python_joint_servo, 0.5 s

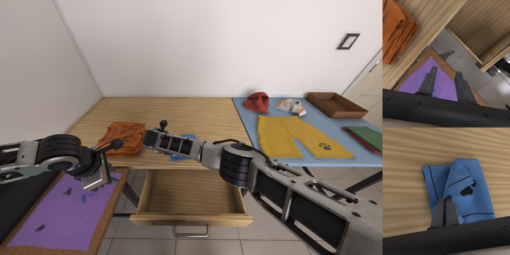R joints 60 -18 -86 45 25 -83 59, 532 77 830, 50 -27 -82, 10 -93 36, 2. L joints 71 77 -91 136 58 -72 4, 341 270 913, 26 0 -97, -84 -49 -22, 36. Torso joints 450. Base. Head 0 42. Camera 124 0 1330, 74 0 -67, 0 -100 0
right.servo_j([1.045, -0.308, -1.500, 0.785, 0.438, -1.442, 1.026])
right.gripper.move(0.002)
left.servo_j([1.231, 1.335, -1.594, 2.368, 1.021, -1.263, 0.066])
left.gripper.move(0.036)
torso.move(0.450)
base.move(0.000, 0.000, 0.000)
head.move(-0.001, 0.732)

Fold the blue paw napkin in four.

right.servo_j([1.032, -0.370, -1.544, 0.699, 0.397, -1.435, 1.029])
right.gripper.move(0.000)
head.move(-0.003, 0.732)
